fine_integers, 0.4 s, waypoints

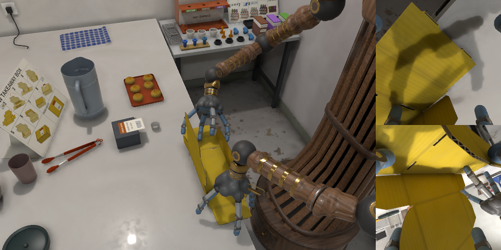R 603 -122 840, 34 75 -57, -7 62 78, 171, tips 0 -92 180, 100 -1 179, 0 99 179, -100 -1 179. L 620 212 778, 17 9 -98, 0 100 9, 195, tips 0 110 179, 109 -1 179, -1 -110 178, -110 0 179. Base. Camera 919 797 1836, -18 -70 -69, -97 25 0
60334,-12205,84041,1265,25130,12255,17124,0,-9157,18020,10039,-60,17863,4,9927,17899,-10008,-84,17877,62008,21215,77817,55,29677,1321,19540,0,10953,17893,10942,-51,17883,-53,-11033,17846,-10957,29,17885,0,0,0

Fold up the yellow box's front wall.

60683,-11890,83556,1690,25161,11894,19160,0,-11273,17522,9441,89,18008,4,9919,17907,-9796,102,17961,61818,21453,76806,211,29679,2499,18530,0,10910,17911,10979,-50,17870,437,-10015,18192,-10992,28,17872,-6,-2,0
